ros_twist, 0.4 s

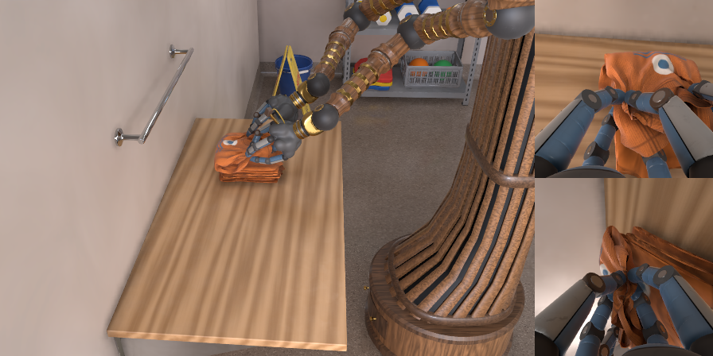R 743 -102 113, 81 19 -55, -51 69 -52, 3, tips 0 -7 180, 17 4 179, 2 15 181, -16 1 180. L 741 29 113, 82 -16 -55, 30 -69 66, 3, tips 0 14 179, 12 2 180, -2 -10 180, -13 -2 179. Base. Camera 668 1550 1080, 1 -82 -57, -100 0 -3

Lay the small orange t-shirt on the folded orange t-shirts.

right_twist: {linear: {x: -0.001, y: -0.002, z: -0.002}, angular: {x: 0.00, y: 0.00, z: 0.00}}
right_gripper: {position: 0.000}
right_thumb: {thumb_x: 0.000, thumb_y: 0.000, thumb_z: 0.000}
right_index: {index_x: 0.000, index_y: 0.000, index_z: 0.000}
right_middle: {middle_x: 0.000, middle_y: 0.000, middle_z: 0.000}
right_ring: {ring_x: 0.000, ring_y: 0.000, ring_z: 0.000}
left_twist: {linear: {x: -0.001, y: 0.002, z: -0.004}, angular: {x: 0.00, y: 0.00, z: 0.00}}
left_gripper: {position: 0.000}
left_thumb: {thumb_x: 0.000, thumb_y: 0.000, thumb_z: 0.000}
left_index: {index_x: 0.000, index_y: 0.000, index_z: 0.000}
left_middle: {middle_x: 0.000, middle_y: 0.000, middle_z: 0.000}
left_ring: {ring_x: 0.000, ring_y: 0.000, ring_z: 0.000}
cmd_vel: {linear: {x: 0.000, y: 0.000}, angular: {z: 0.000}}
